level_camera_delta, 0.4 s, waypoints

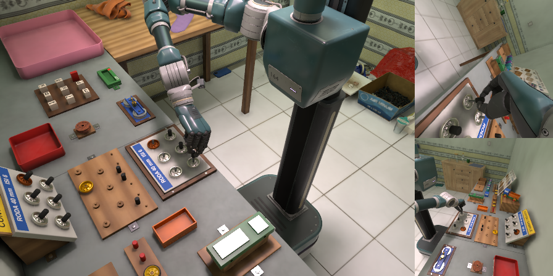R -44 695 627, -20 92 -33, 75 -7 -65, 0, tips 15 36 124, 16 58 125, 6 45 63, -10 43 56, -22 42 51. Base. Camera 765, 0 71 70, 100 0 0

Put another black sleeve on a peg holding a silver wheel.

R499510501500500500499t501511496i502488496m500500500r500500500l500500500 B500500500
